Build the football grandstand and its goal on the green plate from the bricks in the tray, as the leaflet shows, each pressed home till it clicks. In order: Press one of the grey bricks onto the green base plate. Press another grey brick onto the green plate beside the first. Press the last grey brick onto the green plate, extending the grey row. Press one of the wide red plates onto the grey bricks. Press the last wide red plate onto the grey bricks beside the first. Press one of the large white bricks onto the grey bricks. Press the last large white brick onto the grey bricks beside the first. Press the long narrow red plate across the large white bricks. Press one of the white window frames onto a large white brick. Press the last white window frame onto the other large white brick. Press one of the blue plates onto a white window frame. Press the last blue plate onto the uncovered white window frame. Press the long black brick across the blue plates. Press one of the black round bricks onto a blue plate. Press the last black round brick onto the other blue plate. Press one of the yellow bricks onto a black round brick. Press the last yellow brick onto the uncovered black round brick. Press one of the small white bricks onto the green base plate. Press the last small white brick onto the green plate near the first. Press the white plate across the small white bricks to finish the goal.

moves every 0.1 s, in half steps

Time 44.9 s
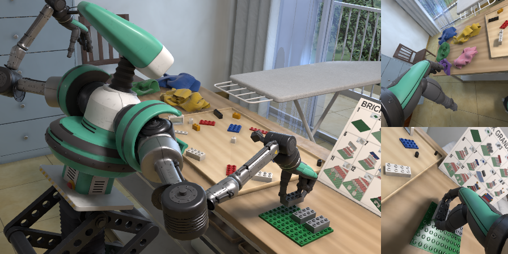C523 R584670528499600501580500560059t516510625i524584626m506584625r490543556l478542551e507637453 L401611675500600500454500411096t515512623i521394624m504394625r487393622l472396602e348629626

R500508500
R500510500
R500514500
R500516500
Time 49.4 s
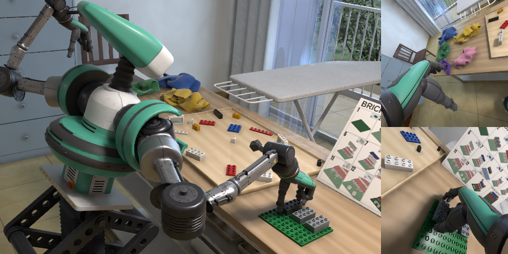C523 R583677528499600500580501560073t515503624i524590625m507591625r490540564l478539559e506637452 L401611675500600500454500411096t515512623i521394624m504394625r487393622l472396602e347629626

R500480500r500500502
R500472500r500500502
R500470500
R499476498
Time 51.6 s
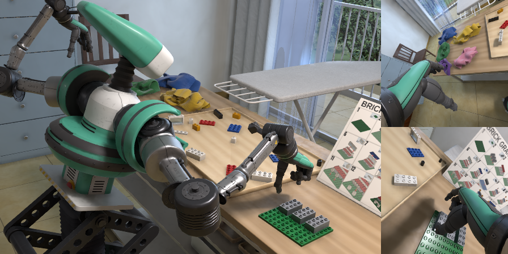C523 R582666539499600500577500564044t515507620i515588622m506544574r490540566l478539560e514636455 L401611675500600500454500411096t515512623i521394624m504394625r487393622l472396602e347629626

R483488601500488500500t501511485i501487483
R480490604500486500500t500505492i501491489
R478492605500486500500t500506497i500496500m500500499r500500499l501500499
R476494606500486500500t500501498i500500498m500500501r500501500l501500500
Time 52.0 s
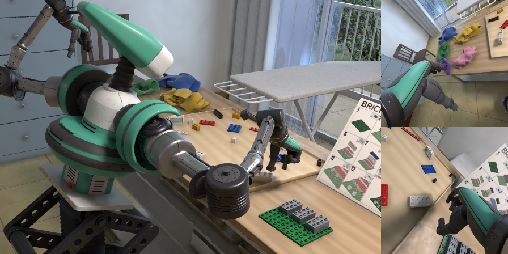C523 R578665561499600500571501571028t516517609i516577611m506544574r490540566l479539559e530630463 L401611675500600500454500411096t515512623i521394624m504394625r487393622l472396602e347629626

R475496606502486499500t500502500i500499499m500500501r500501500
R474498604502486499500t500508499i501491496m500500498r500500498l500500498
R471500603502486499500t500501499i500499499m501500500r500499500l500499500
R469500604502486499500t501504498i501494498m500500499r500500499l500500499
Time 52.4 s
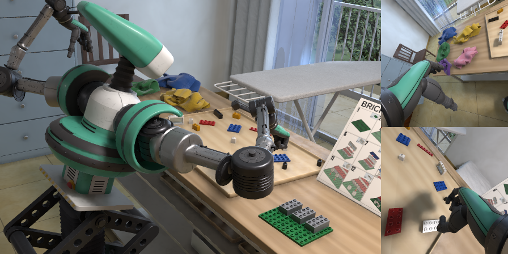C523 R572665583499600500563501578022t516521607i517573607m506543573r490540565l479539559e544626477 L401611675500600500454500411096t515512623i521394624m504394625r487393622l472396602e347629626

R469500604501486497500t500497499i499504500m500500501r500500501l500500501e553476582
R469500602500486500500r500500501e546474587
R466500601500486500500t500497500e540480592
R464502602502486499500e532484595
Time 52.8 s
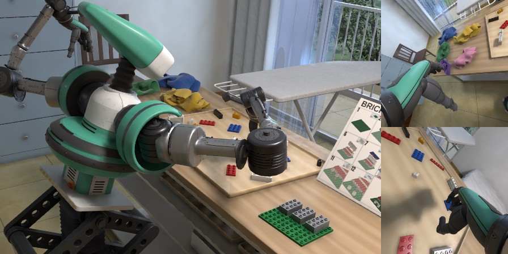C523 R565665605499600499554501584026t516519606i516575607m506544574r490540566l479539559e555621496 L401611675500600500454500411096t515512623i521394624m504394625r487393622l472396602e348629626

R462504602502486499500e526486595
R462506601502486499500e520492595
R461506599502486499500e512494598
R461504599502486499500e505494597
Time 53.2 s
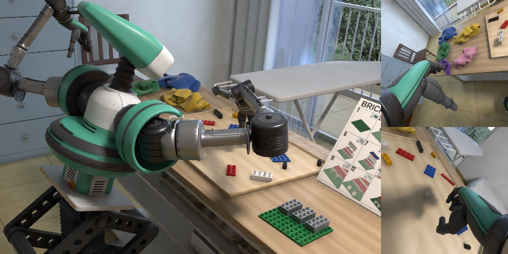C523 R557666626499600499546501589026t516518606i516575607m506544574r490540566l479539559e559619517 L401611675500600500454500411096t515512623i521394624m504394625r487393622l472396602e348629626

R459506599502486499500e499496597
R456506598502486499500e492500597
R454508597502486499500e485502596
R454508597502486499500e479506596
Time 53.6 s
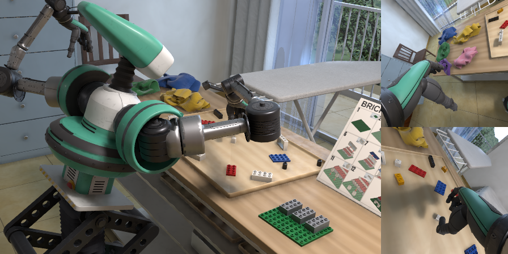C523 R548668647499600499536501593026t516518606i516575607m506544574r490540566l479539559e558618538 L401611675500600500454500411096t515512623i521394624m504394625r487393622l472396602e348629626

R454510597502488499500e472506594
R452514593502488499500e467510592
R451514594502486499500e459512589
R452516592502486499500e454516586
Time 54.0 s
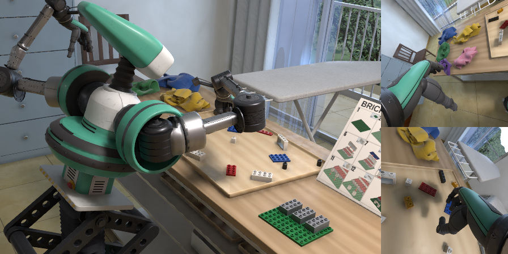C523 R538670667499600499527501596026t516518606i516575607m506544574r490540566l479539559e551620558 L401611675500600500454500411096t515512623i521394624m504394625r487393622l472396602e348629626

R452518587502488499500e449518580
R457522577502490499500e449520569
R466520562502490499500
R477520541
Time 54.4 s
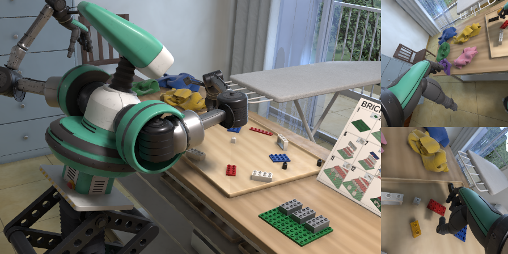C523 R529675682500600499519501598026t516518606i516575607m506544574r490540566l479539559e540624573 L401611676500600500454500411096t515512623i521394624m504394625r487393622l472396602e348629626

R488518524504496499500
R495512510
hold
R502500499
R502500499
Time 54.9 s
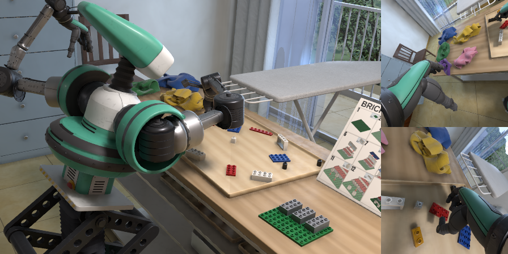C523 R528677684500600500518500598026t516518606i516575607m506544574r490540566l479539559e537626576 L401611675500600500454500411096t515512623i521394624m504394625r487393622l472396602e348629626

hold
R500502500
R499506498498498501500
R497512497498496501500
R497518499
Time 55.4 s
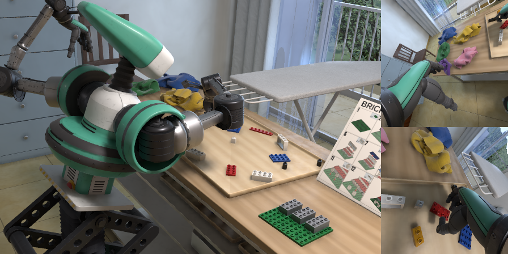C523 R527678684500600500517500599026t516518606i516575607m506544574r490540566l479539559e537627576 L401611675500600500454500411096t515512623i521394624m504394625r487393622l472396602e348629626

R500520500e500520500
R500518500e500524500
R500516500
R499516498
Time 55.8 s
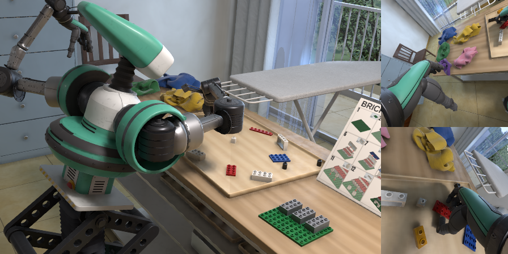C523 R527683684500600499517501599026t516518606i516575607m506544574r490540566l479539559e537631576 L401611675500600500454500411096t515512623i521394624m504394625r487393622l472396602e348629626

R500510500
hold
R500502500
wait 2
Rt501506500i501495501
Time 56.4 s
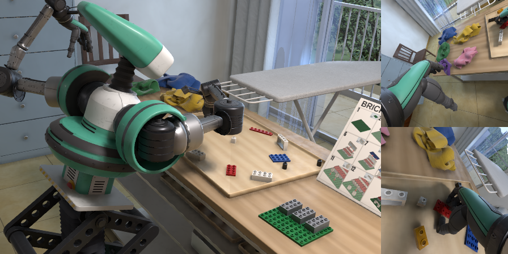C523 R527684684500600500517500599026t516518606i516575607m506544574r490540566l479539559e537631576 L401611675500600500454500411096t515512623i521394624m504394625r487393622l472396602e348629626

Rt501511500i501489501
Rt501511500i501489501
Ri501495501
Rt499496499i500499499
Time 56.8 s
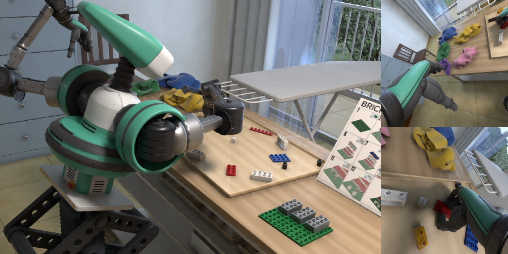C523 R527683684500600500517500599015t517526608i517568608m506544574r490540566l479539559e537631576 L401611675500600500454500411096t515512623i521394624m504394625r487393622l472396602e348629626

Rt500498498i501496498m500500498r500501498l500500498
Rt500501498i501494497m500500497r500500497
Rt501504498m500500497r500500497l501500497
R499500498t501507498i501494498m500500497r500500497
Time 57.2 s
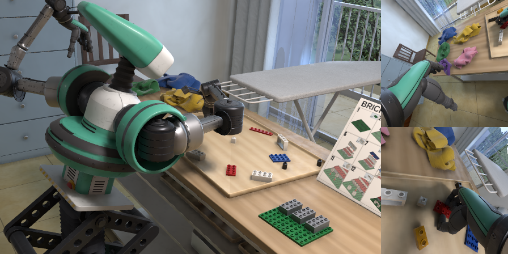C523 R527684684500600500517500599016t517524606i518567607m506544571r490540563l479539557e537631576 L401611675500600500454500411096t515512623i521394624m504394625r487393622l472396602e348629626

Ri501493498m500500497r500500497l501501498
R500498500t500506498m500500497r500500497l500500498
R500494500t500505498i501492498m500500497r500500497l500500498
R500488500
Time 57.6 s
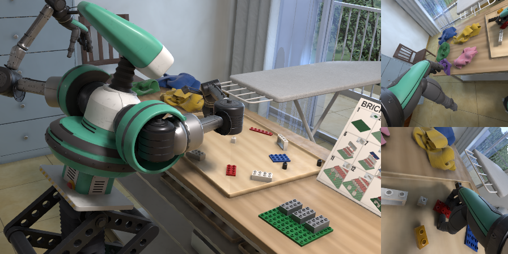C523 R527684684500600499517501599016t517525607i517567608m506544567r490540560l479540554e537631576 L401611675500600500454500411096t515512623i521394624m504394625r487393622l472396602e348629626

R500480500m500500497r500501497l500501498
R500474500
R500472500
R500474500m500501498r499501499l500501498
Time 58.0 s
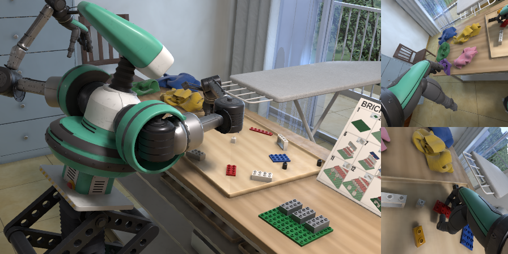C523 R527679684500600500517500599016t518525607i517567608m506544565r491541557l479541552e537629576 L401611675500600500454500411096t515512623i521394624m504394625r487393622l472396602e348629626

R500480500
R500486500
Rr500502499
hold
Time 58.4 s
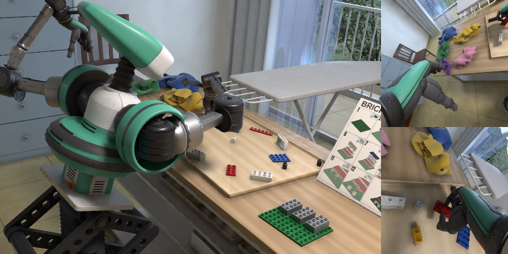C523 R527676684500600500517500599016t518525607i517567608m506545563r490542556l478541551e537628576 L401611675500600500454500411096t515512623i521394624m504394625r487393622l472396602e348629626

hold
R508490486500502500500
R516478470500504500500
R533474447500506500500
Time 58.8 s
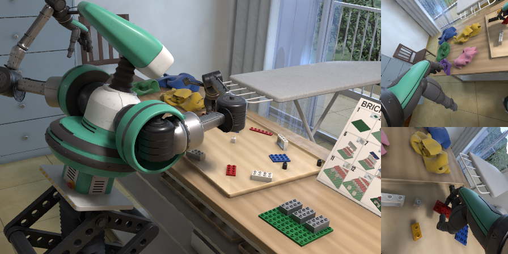C523 R529674681500600500518500598016t518525607i517567608m506545563r490543556l478541551e540627573 L401611676500600500454500411096t515512623i521394624m504394625r487393622l472396602e348629626

R542476426501510502500e556482429
R551482410501512502500e561484414
R554484402501512502500e556488406
R556488399499512503500e548494402
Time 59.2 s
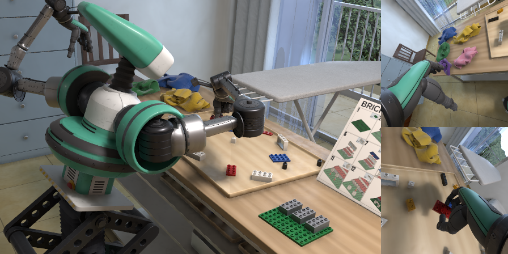C523 R539670664499600501526499597016t518525607i517567608m506545563r490543556l478541551e552624556 L401611675500600500454500411096t515512623i521394624m504394625r487393622l472396602e348629626

R554488400499514503500e539494401
R551494399499514503500e532498400
R550494397499512503500e525498398
R550494395499512503500e517500395
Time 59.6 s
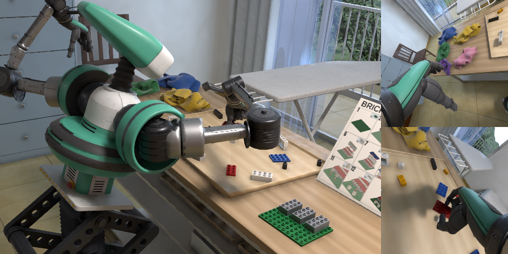C523 R549668643498600502535499594016t518525607i517567608m506545563r490543556l478541551e559623535 L401611675500600500454500411096t515512623i521394624m504394625r487393622l472396602e348629626

R550494395499514503500e509502396
R548494396498514501500e500504395
R547496394498512501500e492504396
R545498395499512503500e485506394
